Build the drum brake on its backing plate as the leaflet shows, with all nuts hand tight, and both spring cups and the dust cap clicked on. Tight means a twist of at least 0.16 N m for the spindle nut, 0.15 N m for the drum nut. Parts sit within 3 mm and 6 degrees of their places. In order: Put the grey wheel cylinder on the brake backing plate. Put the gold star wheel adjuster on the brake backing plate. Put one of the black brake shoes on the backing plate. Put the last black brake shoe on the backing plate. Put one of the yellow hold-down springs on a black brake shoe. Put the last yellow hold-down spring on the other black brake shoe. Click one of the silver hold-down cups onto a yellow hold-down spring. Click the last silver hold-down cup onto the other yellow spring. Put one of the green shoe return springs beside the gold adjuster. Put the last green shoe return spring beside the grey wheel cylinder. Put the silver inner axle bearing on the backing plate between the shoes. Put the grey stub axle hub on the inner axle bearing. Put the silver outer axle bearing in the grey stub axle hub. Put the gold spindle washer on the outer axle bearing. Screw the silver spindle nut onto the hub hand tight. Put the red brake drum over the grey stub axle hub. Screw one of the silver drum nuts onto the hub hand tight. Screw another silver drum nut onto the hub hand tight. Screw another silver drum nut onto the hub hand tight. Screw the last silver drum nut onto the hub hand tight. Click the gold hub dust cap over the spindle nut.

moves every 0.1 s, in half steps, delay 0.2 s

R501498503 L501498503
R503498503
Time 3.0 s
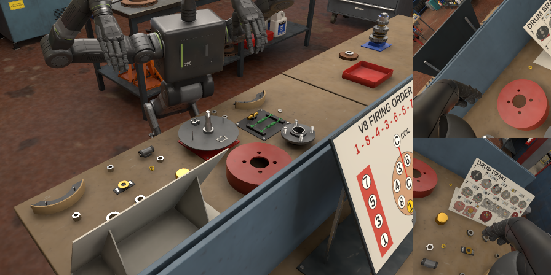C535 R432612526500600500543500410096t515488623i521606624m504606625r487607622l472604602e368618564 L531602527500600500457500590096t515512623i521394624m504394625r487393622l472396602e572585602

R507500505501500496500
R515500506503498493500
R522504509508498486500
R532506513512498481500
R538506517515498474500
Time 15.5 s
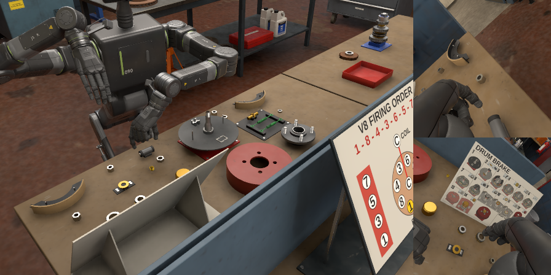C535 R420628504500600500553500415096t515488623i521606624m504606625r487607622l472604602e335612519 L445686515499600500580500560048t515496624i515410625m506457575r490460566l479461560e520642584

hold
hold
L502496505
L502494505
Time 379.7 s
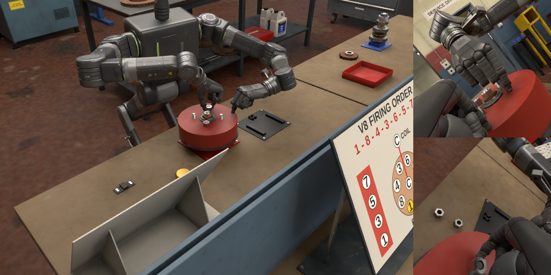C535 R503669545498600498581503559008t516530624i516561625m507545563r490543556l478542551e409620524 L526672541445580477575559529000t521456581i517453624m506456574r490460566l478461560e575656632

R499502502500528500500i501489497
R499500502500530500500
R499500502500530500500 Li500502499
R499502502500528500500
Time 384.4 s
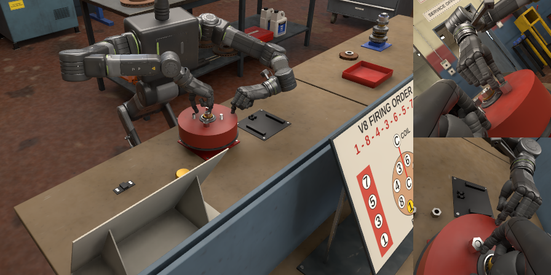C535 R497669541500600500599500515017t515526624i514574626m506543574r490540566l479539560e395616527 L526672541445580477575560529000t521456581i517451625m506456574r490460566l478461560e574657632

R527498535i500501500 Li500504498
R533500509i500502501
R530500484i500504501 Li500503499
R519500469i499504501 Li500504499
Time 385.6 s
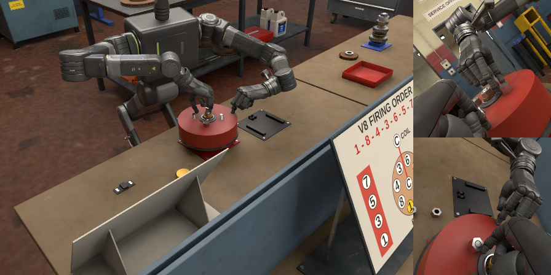C535 R496669541500600500599500515018t515526624i513575626m506543574r490540566l479539560e396616527 L526672541445580477575560529000t521456581i517452625m506456574r490460566l478461560e574657632

R526500538e536488497
R532502511i499502500
R530500484i499504501 Li500504499
R523498475i499505501 Li500504499
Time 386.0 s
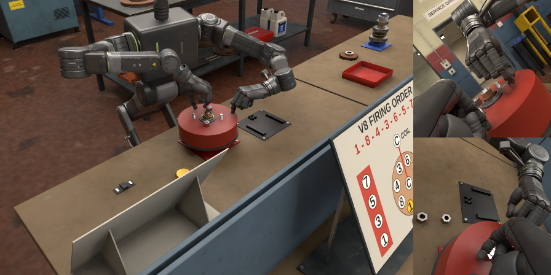C535 R496669548500600500599500515012t515526625i516562624m506543574r490540566l479539560e397613527 L526672541445580477575560529000t521456581i517452625m506456574r490460566l478461560e574657632

R520498478i499506501 Li501505498
R513498488i499503501 Li501507497
R507498499
R501498503i500499500 Li500504499
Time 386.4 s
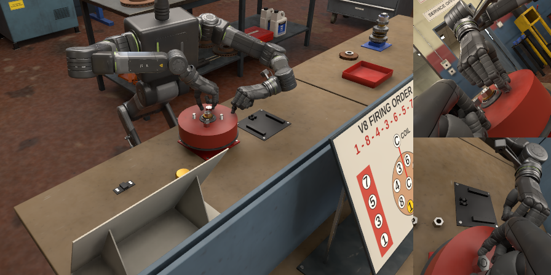C535 R502670546499600500599501516014t515526625i515568625m506543574r490540566l479539560e403614526 L527672541445580477575560529000t521456581i517451625m506456574r490460566l478461560e574657632

Li500504499
hold
hold
R499496502
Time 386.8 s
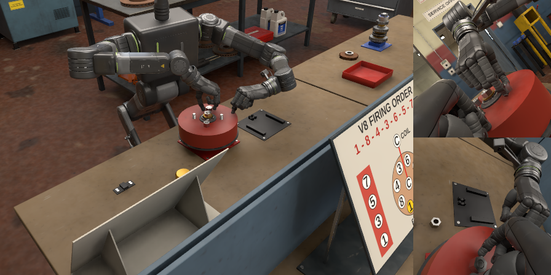C535 R503670545499600500599501516014t515526624i515568626m506543574r490540566l479539560e404614526 L526672541445580477575560529000t521456581i517453624m506456574r490460566l478461560e574657631

R497494501498500499500
R494494500
R488496497
R486498488
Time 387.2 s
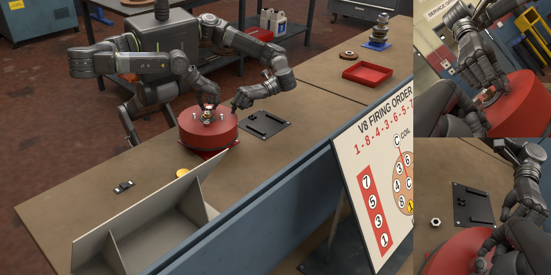C535 R503669545500600500599500516014t515526624i515568626m506543574r490540566l479539560e403614526 L526672541445580477575560529000t521456581i517452625m506456574r490460566l478461560e574657631

R484498474
R478500474
R469500486i500495499 Li501506498
R465500506i500494499
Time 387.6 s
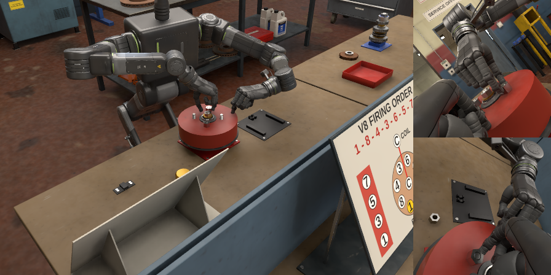C535 R501669542500600499599500516016t515526624i515571626m506543574r490540566l479539560e401615526 L526672541445580477575560529000t521456581i517451625m506456574r490460566l478461560e574657632

R467500523i501492499e474498507
R482500540i501493499e490490504
R502500550i501496499e508484501
R521500539
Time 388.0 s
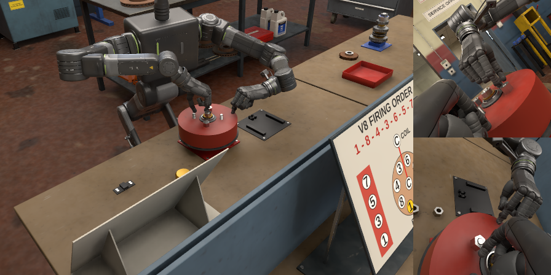C535 R494669542500600499599500515013t515526624i515565625m506543574r490540566l479539560e394615527 L526672540445580477575560529000t521456581i517453624m506456574r490460566l478461560e574657632

R533500520i500502500
R532500496i499503501
R527498476i499503501
R512498464i499505501
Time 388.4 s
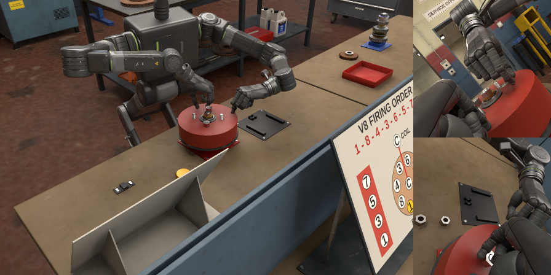C535 R498669549500600499599501516012t515526625i516563624m506543574r490540566l479539560e398613527 L526672541445580477575560529000t521456581i517453624m506456574r490460566l478461560e574657631

R498498456
R493492465
R497484480
R504478500i500496499
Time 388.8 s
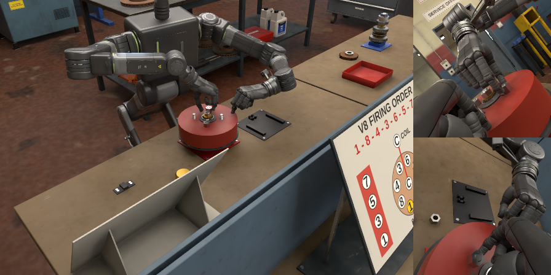C535 R501669542500600500599500516016t515526625i515571626m506543574r490540566l479539560e401615526 L526672541445580477575560529000t521456581i517452625m506456574r490460566l478461560e574657631

R509476516i500498500
R509486525
R509496527 Li501504498
R507502520
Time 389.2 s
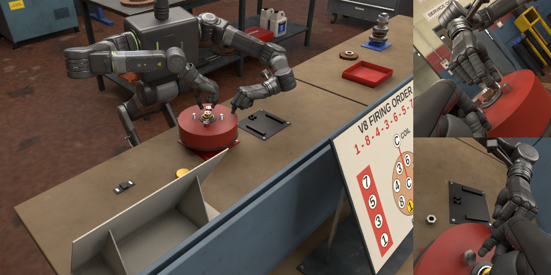C535 R502665542500600499599500516014t515526624i515568625m506543574r490540566l479539560e401614526 L526672541445580477575560529000t521456581i517452624m506456574r490460566l478461560e574657631

Re504492501 Li500504499
Li500504499
Li500503499
hold
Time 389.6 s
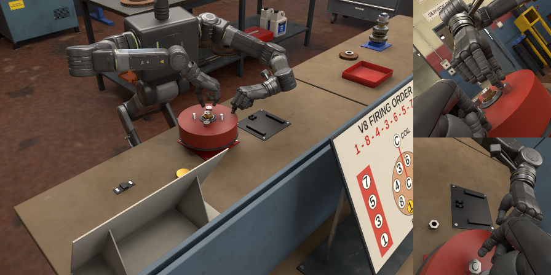C535 R503666545500600499599500516014t515526624i515568626m506543574r490540566l479539560e403612526 L526672541445580477575560529000t521456581i517453624m506456574r490460566l478461560e574657631

hold
R500500500501486498500
R500500500501472498500
R500502500500462500500
R500502500499460502500
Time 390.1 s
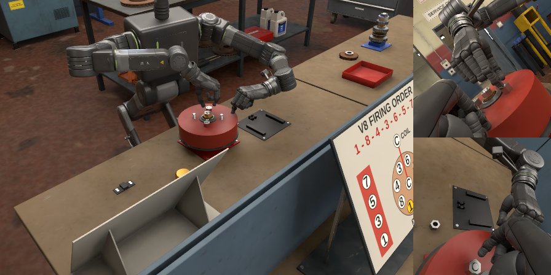C535 R503666545500600500598500522014t515526624i515568626m506543574r490540566l479539560e403613526 L526672541445580477575560529000t521456581i517452625m506456574r490460566l478461560e574657631

R499502502502460501500
R499500502502460501500
R499500502500460500500
R500500500500458500500e527518496
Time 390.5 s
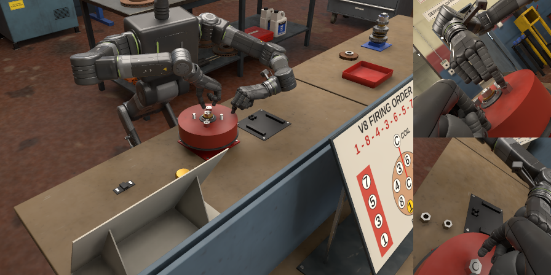C535 R503666545500600500588500547014t515526624i515568626m506543574r490540566l479539560e406618525 L526672541445580477575560529000t521456581i517452625m506456574r490460566l478461560e574657632

R498502499500458500500
R500502500500460500500
R500500500500460500500
R500502500500460500500e532510500
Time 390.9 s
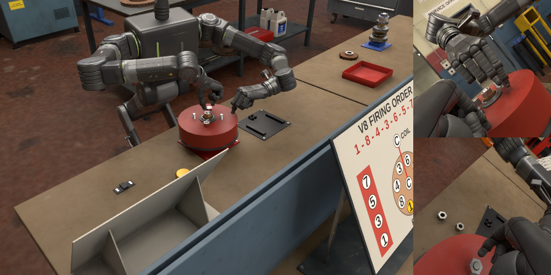C535 R503667545500600500571500570014t515526624i515568626m506543574r490540566l479539560e411623524 L526672541445580477575560529000t521456581i517452625m506456574r490460566l478461560e574657632

R500510500500468500500
R499518502500478500500
R497516501500488500500 Li501505498
hold
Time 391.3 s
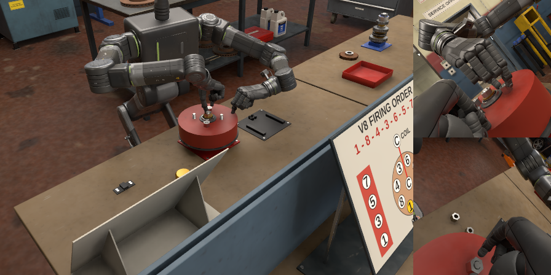C535 R503669545500600500552500585014t515526624i515568626m506543574r490540566l479539560e416625524 L526672541445580477575560529000t521456581i517452625m506456574r490460566l478461560e574657632

hold
Li501506498
Li501505498
Rt500505500i500494500 Li501506498
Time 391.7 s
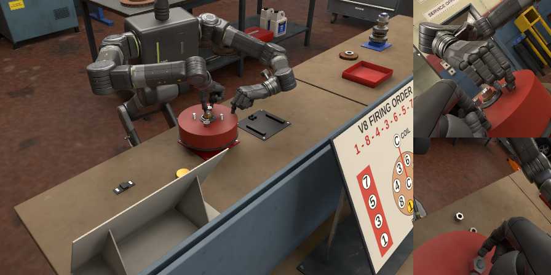C535 R503670545500600500549500587014t515527624i515568626m506543574r490540566l479539560e418626524 L526672541445580477575560529000t521456581i517451625m506456574r490460566l478461560e574657632

hold
Rt500505500i500494500 Li500504499
Rt500505500i500498500
Rt501512496i502486495m500500499r500500499l500501499
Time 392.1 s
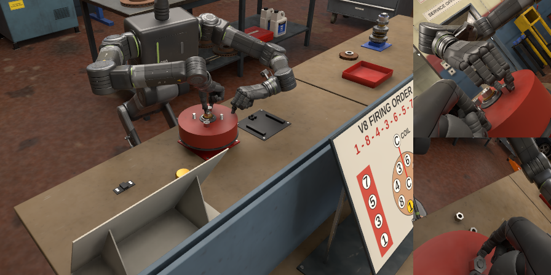C535 R503670545500600500549500587009t515530625i515564626m506543574r490540566l479539560e418626524 L526672541445580477575560529000t521456581i517453624m506456574r490460566l478461560e574657631

Rt503525490i505473489m500500497r500500497l501500497
Rt504535483i507464481l501500497
Rm500500497r500500497l501500497 Li500503499
Ri507465482m500500497r500500497l501500497
R499498502m500500497
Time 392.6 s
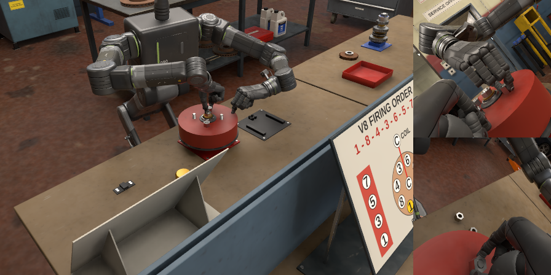C535 R503670545500600500549500587006t515532624i515561625m506544572r490540563l479539557e418626524 L526672541445580477575560529000t521456581i517453624m506456574r490460566l478461560e574657631

R499498502500520500500m500500497r500500497l500500498
R499498502500558500500e457482500
R498498499500588500500t505534484m500500497r500501497l500501498
R498498499500600500500 Li501504498
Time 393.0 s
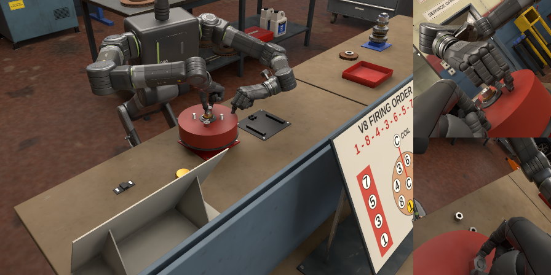C535 R503670545500600500553500585006t515532624i516561625m506544568r490540560l479539554e417626524 L527672541445580477575560529000t521456581i517452625m506456574r490460566l478461560e574657632

R500498500500596500500m500500497e454434514
R500498500498590499500r500501499l500501499 Li501505498
R500498500498584499500 Li500502499
R499498502500582500500m500501499r499501499 Li500502500
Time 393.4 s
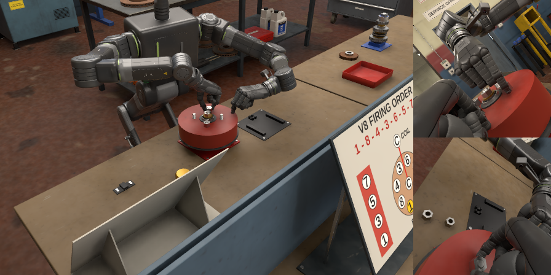C535 R503670545500600500593500537005t514532624i516561625m507544565r490541558l479540552e405618525 L526672541445580477575560529000t521456581i517451625m506456574r490460566l478461560e574657632

R499498502500580500500e516470509
R499498502500582500500m500501499r499501499l500501499e528492500 Li500503499
R500498500500590500500 Li501507498
R500498500500598500500
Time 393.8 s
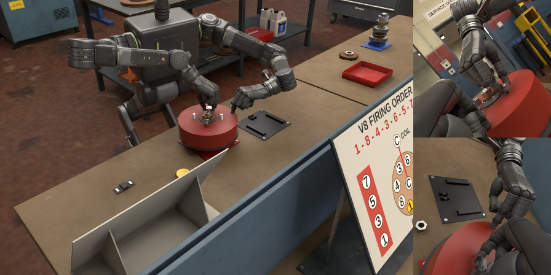C535 R503670545500600500598500482006t514532624i516561625m507545563r490542557l479541552e405607528 L527672541445580477575560529000t521456581i517450625m506456574r490460566l478461560e574657632

R500498500500602500500e584466516
R500498500500602500500 Li501507497
R500498500500604500500e600470529
R499498502499592502500 Li501508497
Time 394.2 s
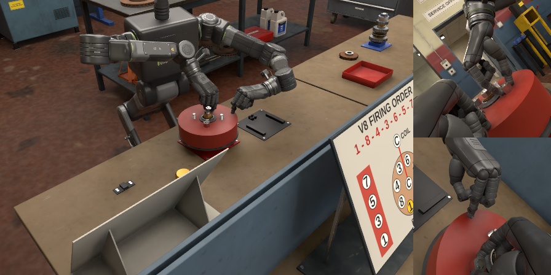C535 R503670545500600501568500427006t514532624i516561625m507545563r490542556l478542551e416603529 L526672541445580477575560529000t521456581i517451625m506456574r490460566l478461560e574657631

R499498502499570502500e571482528 Li501505498
R497498501499550502500e545482522 Li501506498
R497498501500542500500t507534484r500501500 Li501508497
R497496501500542500500
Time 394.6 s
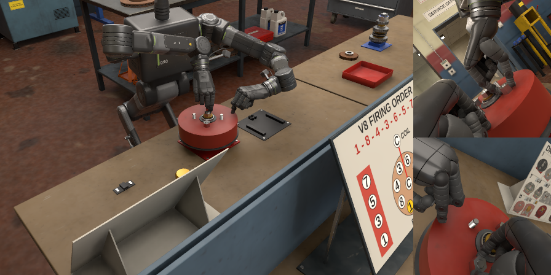C535 R503670545500600500513500401006t514532624i516561625m507545563r489542556l478542551e433599535 L527672541445580477575560529000t521456581i517451625m506456574r490460566l478461560e574657631

R497498501502540501500
R497498501502540501500
R497498501500540500500
R497496501500540500500t510534483i506466482e531502514
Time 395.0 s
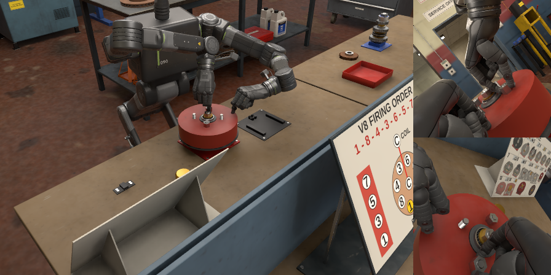C535 R503670545500600500485500401006t513532624i516561625m507545563r490543556l478542551e440598538 L526672541445580477575560529000t521456581i517452625m506456574r490460566l478461560e574657631

R497496501500540500500
R497496501500540500500
R497498501500542500500t513535484e521498513 Li501508497
R496496500500536500500
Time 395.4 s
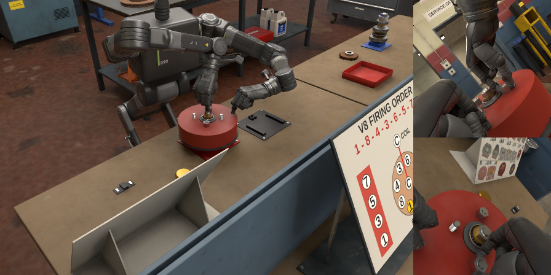C535 R503670545500600500458500409006t510532624i517561625m507545563r490543556l478542551e445598540 L527672541445580477575560529000t521456581i517452625m506456574r490460566l478461560e574657631

R495496502500526500500t516535483i506467483
R495496502502518501500 Li501508497
R497496503502516501500e508496507
R497496503502514501500t518536483i505469484
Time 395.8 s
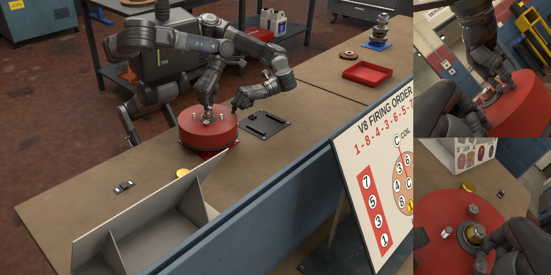C535 R504670545500600499438500421006t508532623i517560625m507545563r490543556l478542551e449598542 L527672541445580477575560529000t521456581i517452625m506456574r490460566l478461560e574657632

R497498501500498500500 L497498501500500500500i501508497
Rt520536483
hold
hold
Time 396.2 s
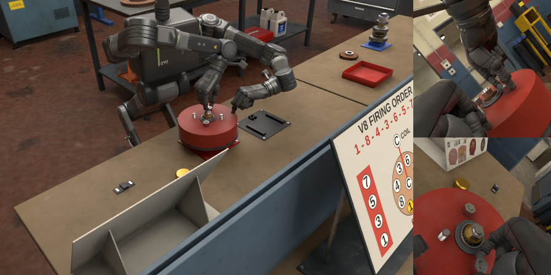C535 R504670545500600500433500425006t508532623i517559625m507545563r490543556l478542551e450598543 L527672541444580477575560529000t521456581i517453624m506456574r490460566l478461560e575657632

Rt520537482i505469484
Rt515532486i504472487
Rt508514497i501488496 Li501505498
Rt500499500i501500500 Li501504498
Ri501501500
Rt501499500i500502500
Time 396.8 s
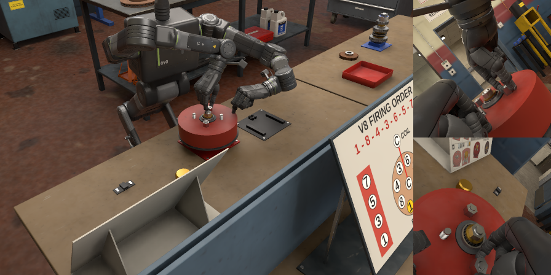C535 R504670545500600500435500424007t508531624i517560625m507545563r490543556l478542551e449598543 L526672541444580477574560529000t521456581i518455624m506456574r490460566l478461560e574657631

Rt501498500i499503500 Li500502499
Rt502496500i499505500m500500501
Rt505496500i498507500m500499505r500500503l500499501 Li500501500
Rt505498500i497508500m500498507r500499504l501498505
